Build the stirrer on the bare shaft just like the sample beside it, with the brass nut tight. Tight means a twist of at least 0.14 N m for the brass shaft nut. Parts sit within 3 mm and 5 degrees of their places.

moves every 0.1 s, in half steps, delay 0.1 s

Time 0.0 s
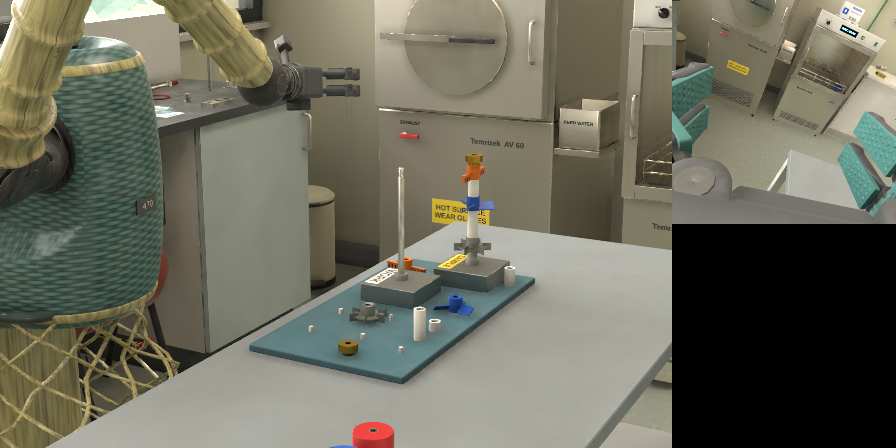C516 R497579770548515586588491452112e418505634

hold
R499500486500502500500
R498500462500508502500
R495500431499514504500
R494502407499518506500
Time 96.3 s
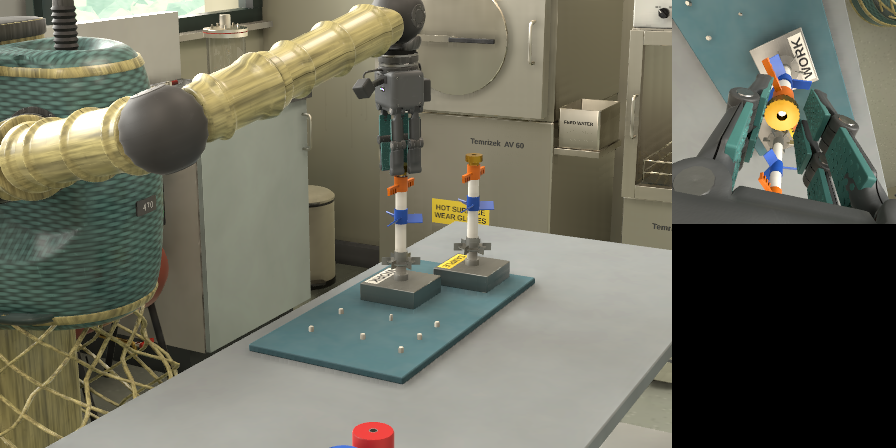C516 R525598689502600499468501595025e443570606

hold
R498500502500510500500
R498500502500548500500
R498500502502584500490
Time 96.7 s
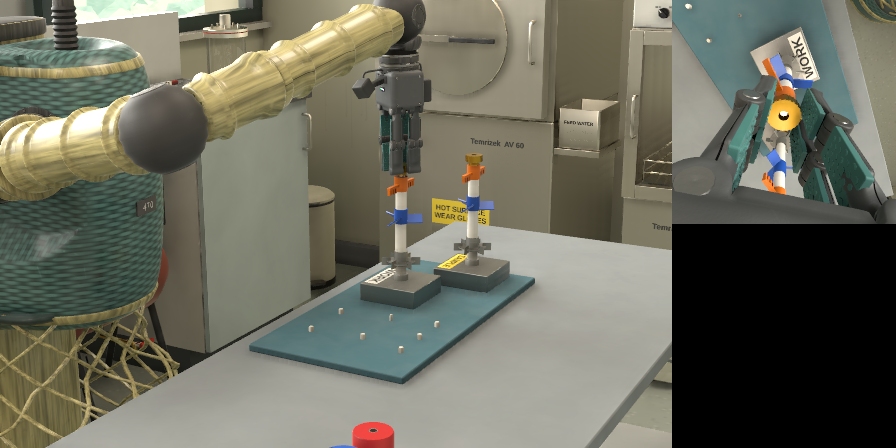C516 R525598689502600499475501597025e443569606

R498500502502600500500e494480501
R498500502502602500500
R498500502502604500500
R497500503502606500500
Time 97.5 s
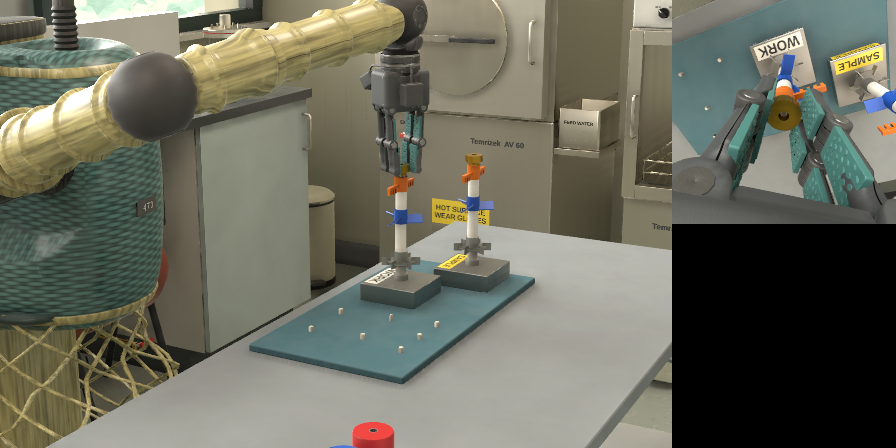C516 R525598689500600499595500530024e440559607

R497500503502606500500e488474503
R496500501502608500500
R498500500502606500500
R496500501502608500500e489470506
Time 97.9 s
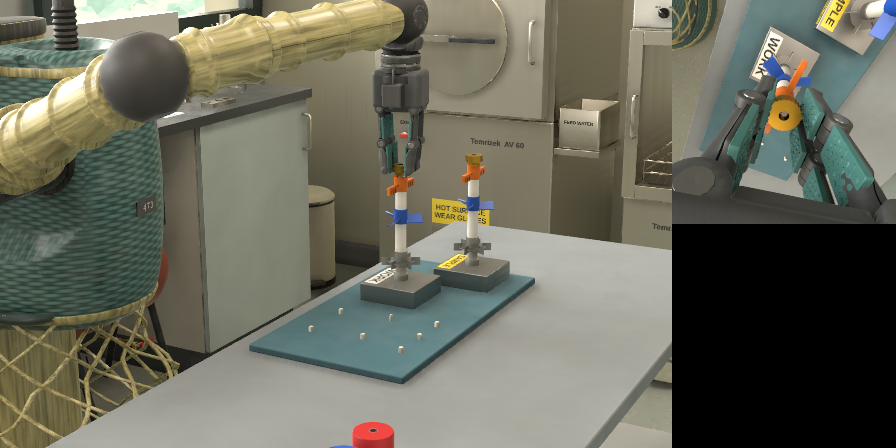C516 R525598689500600500589500454024e438553608

R497500503500610500500
R497500503500610500500
R497500503500608500500
R497500503502608500500e486466511
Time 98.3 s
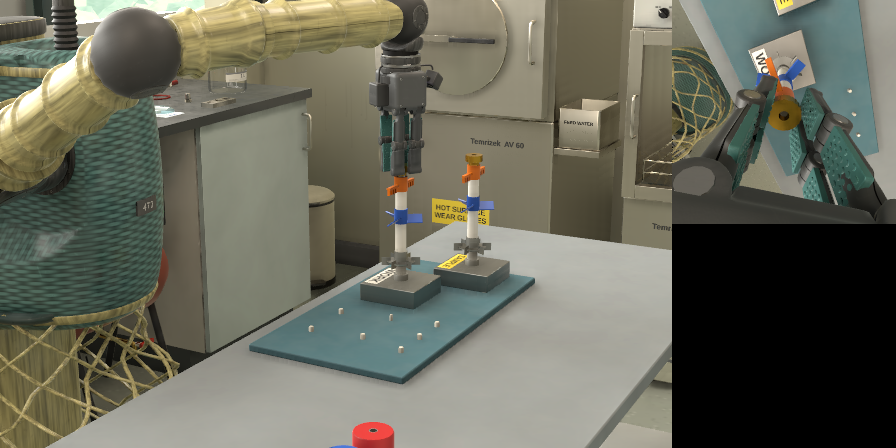C516 R525598689500600500527500404024e435545610

R496500501502608500500
R496500501500608500500
R497500503500608500500e487462517
R498500502502608500500
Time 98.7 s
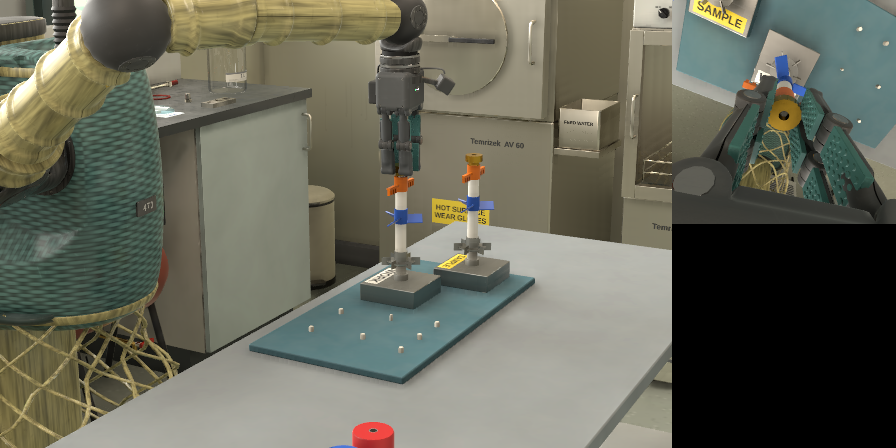C516 R525598690501600500449501414024e432537613

R498500500502608500500
R498498500502610500500
R498498500500608500500e485454526
R498498500500608500500
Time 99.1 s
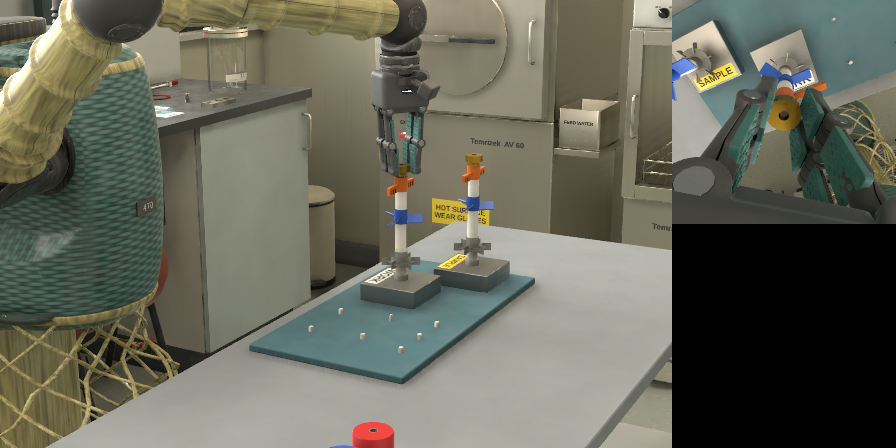C516 R525599690501600501402501478024e429528618

R498498500500608498500
R498498500500608498500
R498498500500582500500e488466527
R498498500500538500500
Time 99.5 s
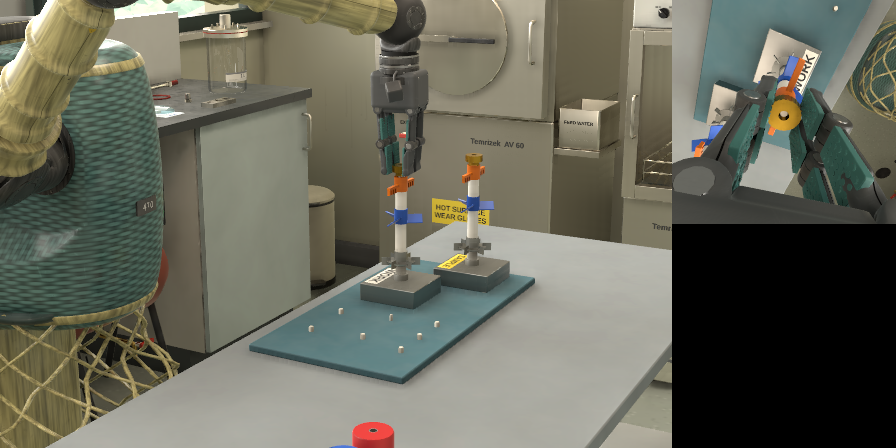C516 R525599690502600500415501553024e426518625

hold
hold
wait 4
R498498500500500500510
hold
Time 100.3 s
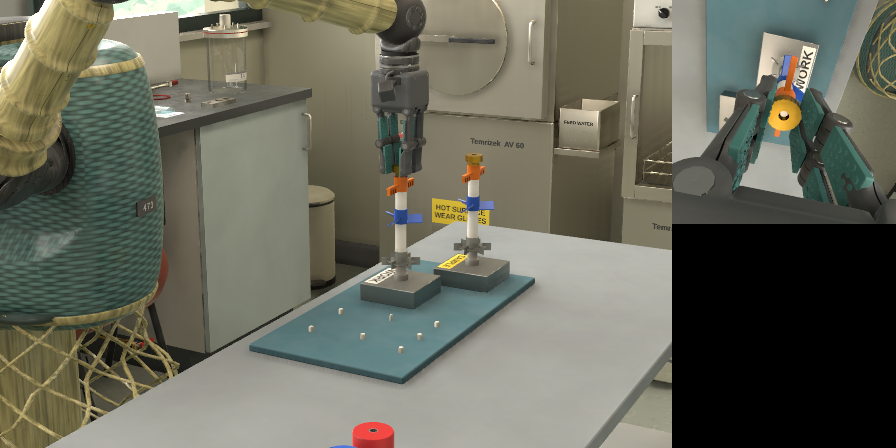C516 R525599690501600500420501560024e426516626

hold
R500500502
R502502502500494500500
R500500500500460500500
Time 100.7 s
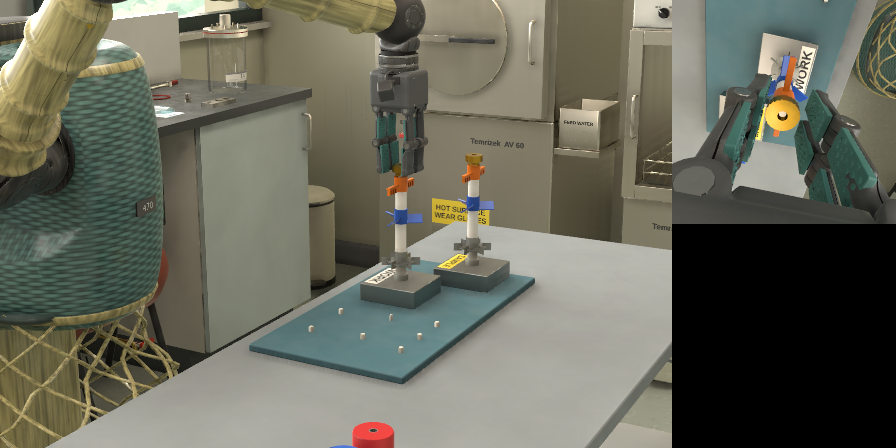C516 R525599690501600500420501560034e425516626

R498498500498418500500
R498500498498396500500
R500502500498394500500e515552464
R500500502498392500500
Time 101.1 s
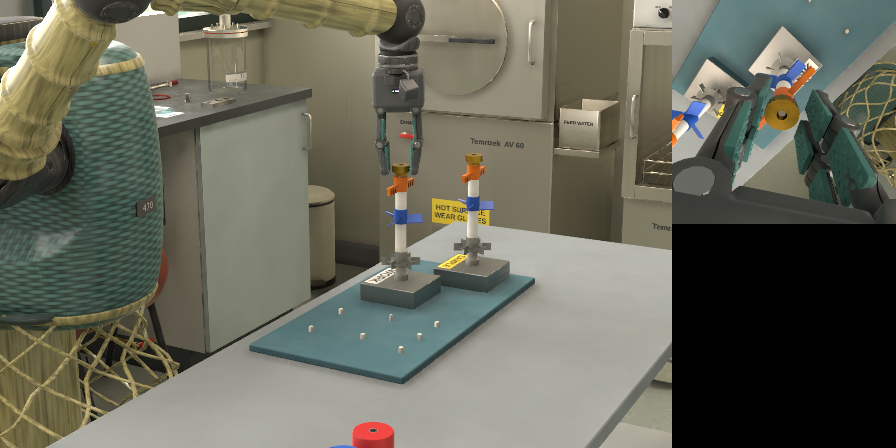C516 R525598690502600500400502503034e427522622

R500500502500392502500
R500500502500392502500
R500500502498392500500
R500500500498392500500e516546478
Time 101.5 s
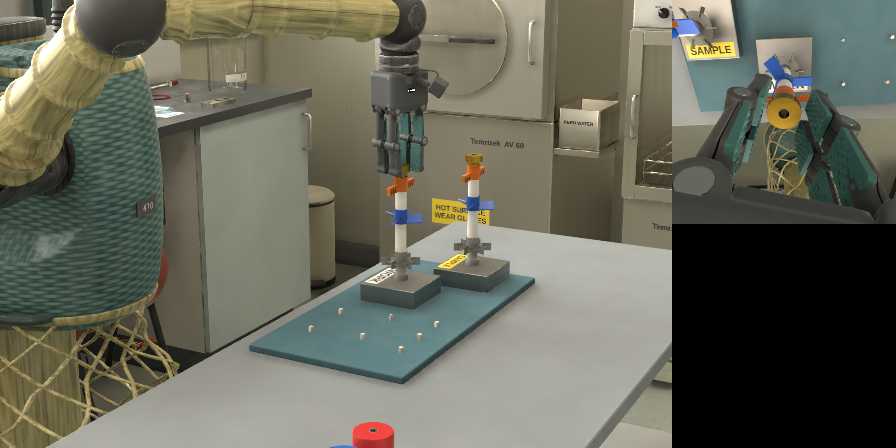C516 R525598690501600501429501430034e430533615

R500500500498392500500
R500502500500392502500
R498500502498392502500
R500500502498392500500e516540488
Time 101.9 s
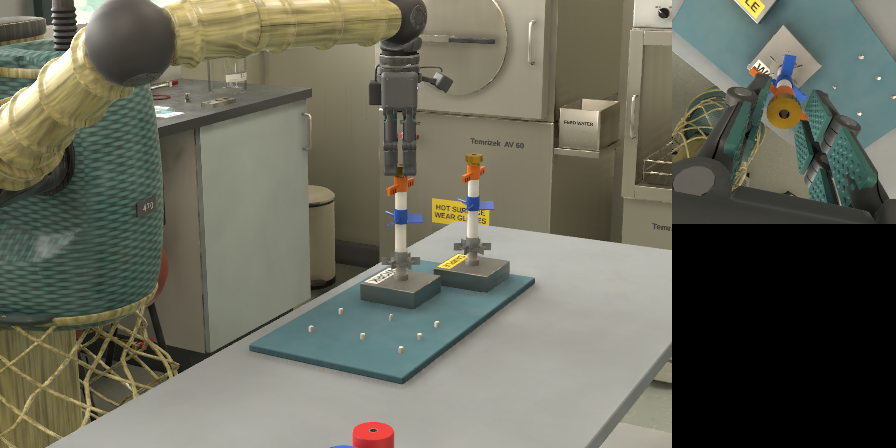C516 R525598690500600501502501400034e433542611

R500500502498392500500
R500502500498394502500
R500500500500394502500
R500498502500392500500e512536491
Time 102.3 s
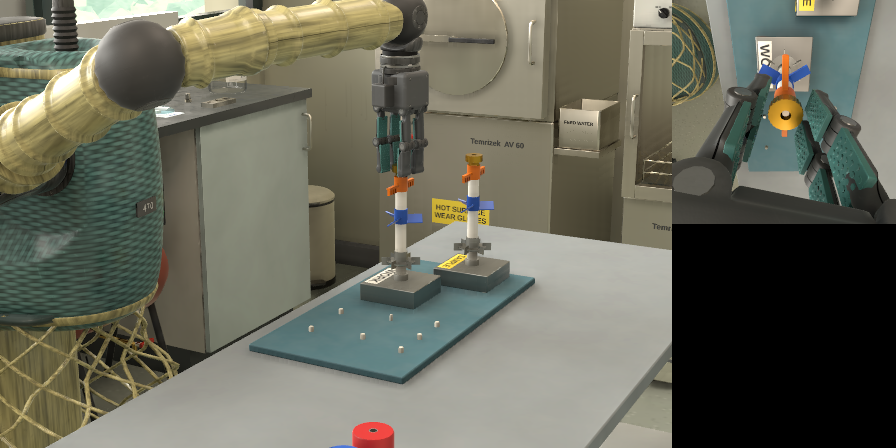C516 R525599689500600500566500425034e437549609

R500500500498396500500
R500502500498398500500
R500500502498398500500e511532494
R498500500498396500500
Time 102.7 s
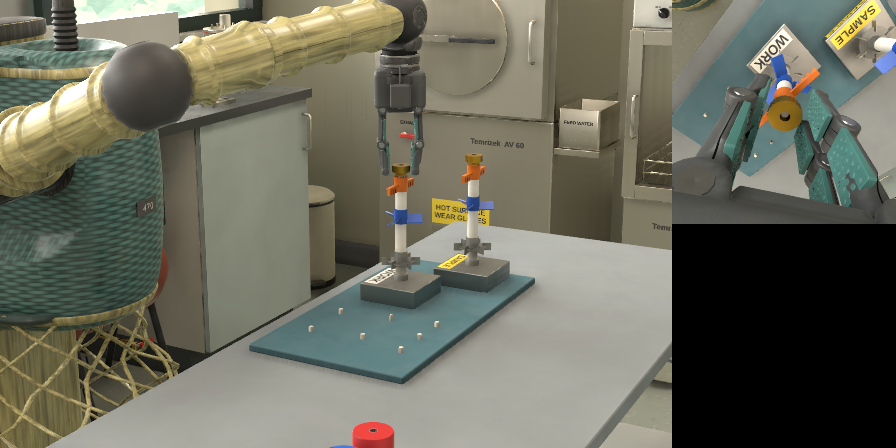C516 R525598689501600499600499505034e439556608

R500500500498398502500
R500500502498398502500
R500500502500398500500e509530496
R500500500500398500500
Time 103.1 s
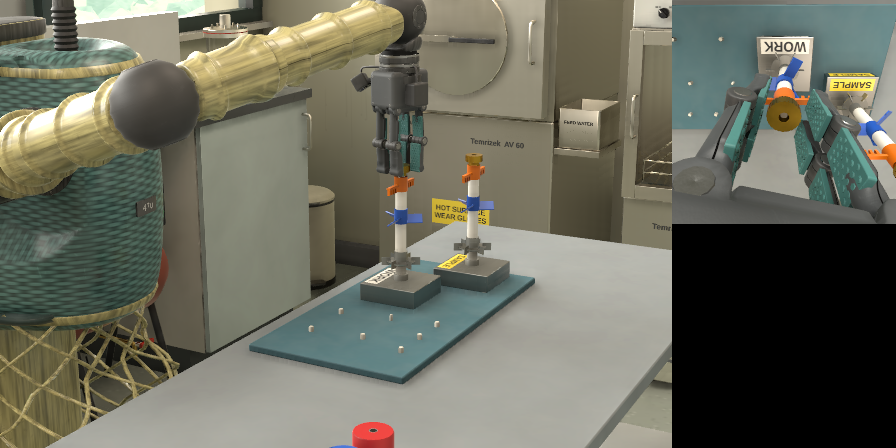C516 R525598689501600499575500566034e441562607

R500500500498398500500
R500500502498398500500e510526500
R498500502498398500500
R500502500498414500500
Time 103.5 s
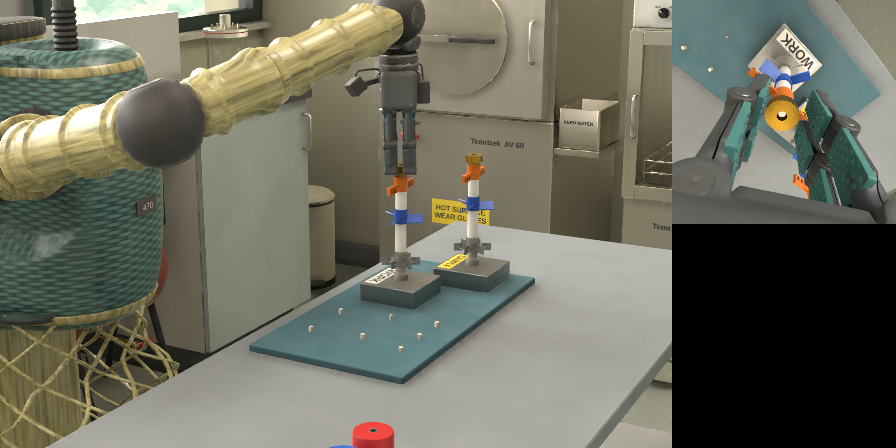C516 R525598690502600499498501600034e443568606

R500500500500452500500
hold
hold
R500498500498500500466
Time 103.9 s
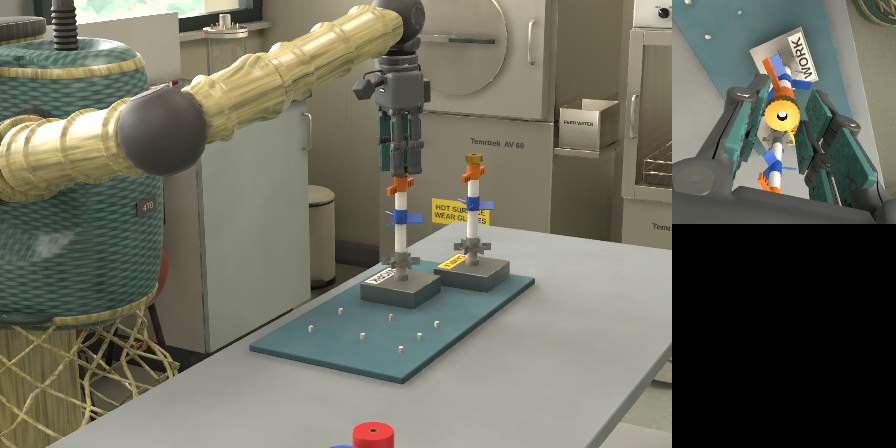C516 R525599689502600500467501595034e443570606

hold
R498500502
R498500502
R498500502500518500500
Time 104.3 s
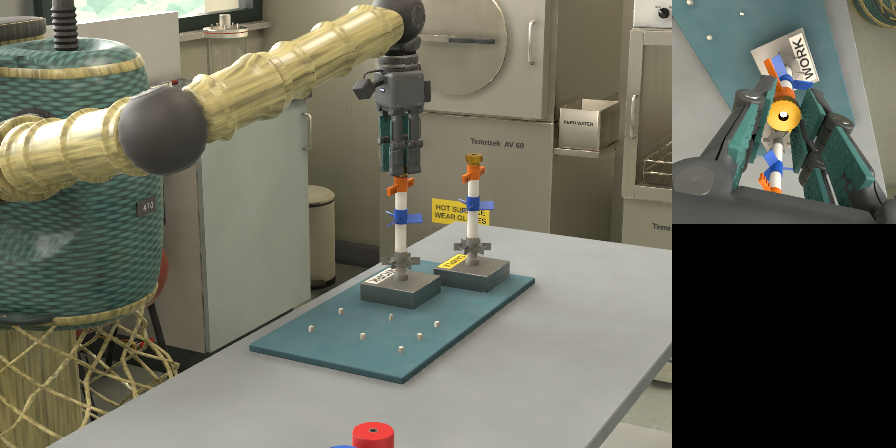C516 R525598689502600499467501594025e443570606

R498500502502558500500e498492500
R498500502502592500500
R498500502502606500500
R498500502502606500500e492478502
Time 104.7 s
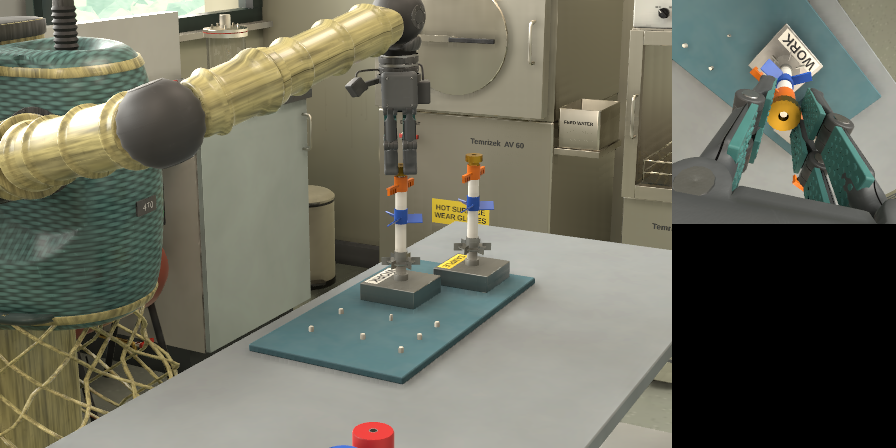C516 R525598689502600499505501600025e443568606

R498500502502606500500
R498500502502606500500
R498500500502606500500
R498500500502606500500e490476502
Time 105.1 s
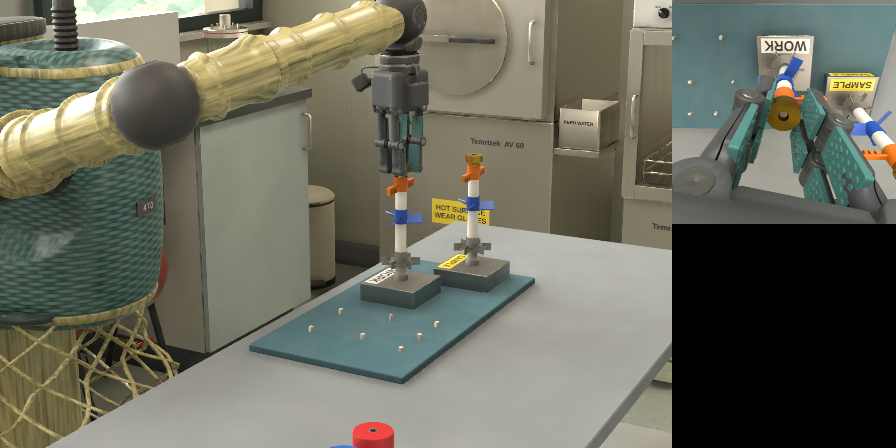C516 R525599689501600498574501567025e441562607

R498500500502608500500
R498500500502608498500
R496500501502608498500e488474503
R496500501502606498500
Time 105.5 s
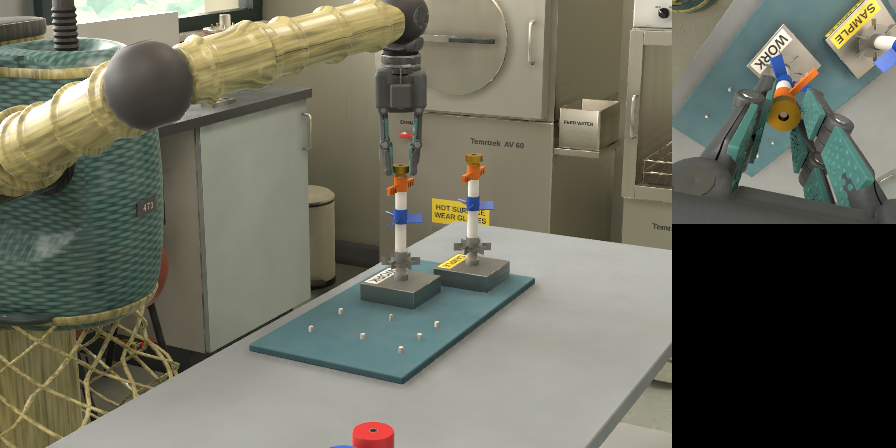C516 R525599690500600499599500483025e439556608

R498500500502606500500
R496500501502606500500
R496500501500606500500e487470507
R496500501500608500500
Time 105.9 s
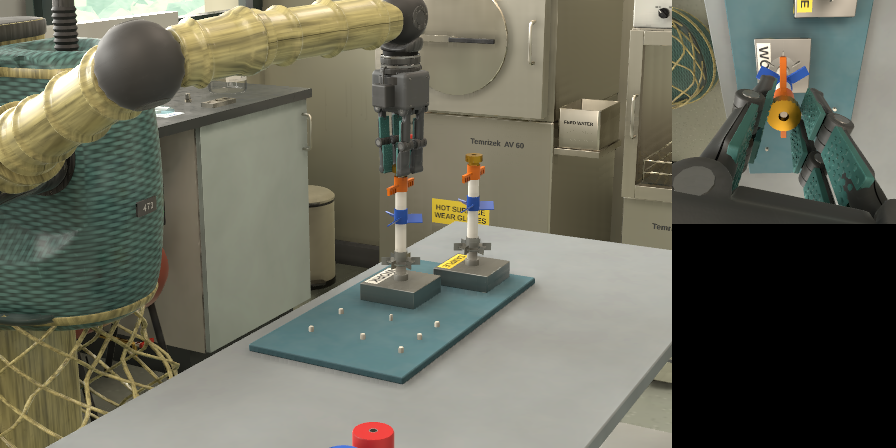C516 R525599690501600500557500418025e436549609

R496500501502606500500
R496500501502608500500
R496500501502606502500e488466513
R497500503502606502500
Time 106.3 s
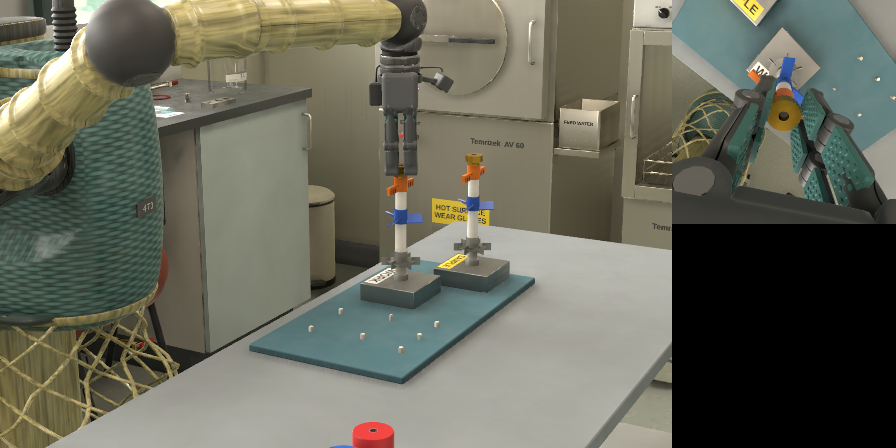C516 R525599689501600500481500402025e433542611

R497500503502606500500
R497500503502606500500
R497500503502606500500e485462518
R496500501502592500500
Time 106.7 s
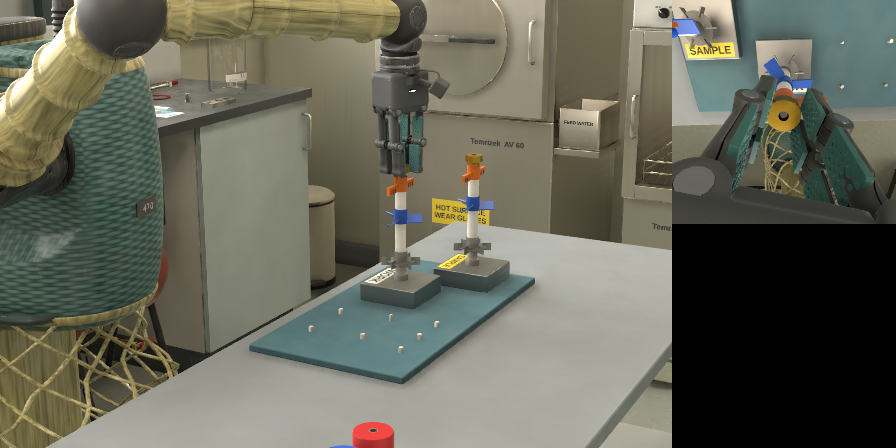C516 R525599689501600500423501436025e431533615

R497500503502552500500
hold
hold
R498500500500510500500
